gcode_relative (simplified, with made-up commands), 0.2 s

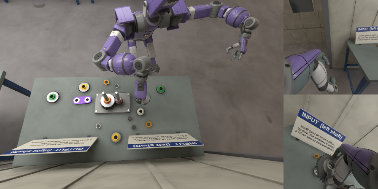R 605 -230 196, 1 4 -100, 92 -39 0, 17, tips 16 24 107, 19 67 108, 6 45 63, -10 42 56. L 486 462 182, 2 -49 -87, -100 -3 0, 27, tips 17 -18 107, 17 -76 107, 7 -44 74, -10 -41 66. Base. Camera 839 -358 944, -32 16 -93, 31 95 6

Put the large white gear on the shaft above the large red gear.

T1 G91 G1 X-14.4 Y-34.7 Z25.2 A0.0 B0.0 C0.0 S1.3
T1 M100 (thumb) 1.5 0.8 -1.0
T1 M100 (ring) 0.0 1.4 -0.8
T2 G91 G1 X0.0 Y0.0 Z0.0 A0.0 B0.0 C0.0 S26.7
